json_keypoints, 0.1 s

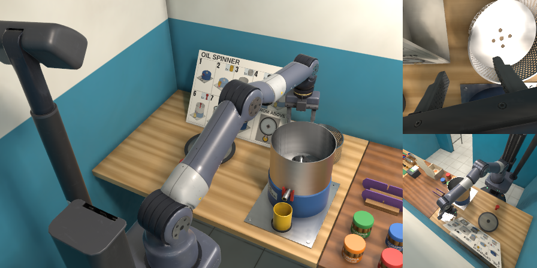R 696 -132 132, -1 -1 -100, 27 -96 1, 68. Base. Camera -459 -487 1065, 64 43 -63, 51 -86 -7
{"arm": {"points": [696.9, -131.3, 251.9, 684.5, -90.3, 131.6, 707.9, -174.7, 132.3]}, "base": [0.0, 0.0, 0.000]}

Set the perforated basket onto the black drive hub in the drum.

{"arm": {"points": [695.5, -132.7, 237.2, 688.7, -109.9, 117.2, 701.1, -155.9, 117.2]}, "base": [-0.2, 0.1, 0.000]}
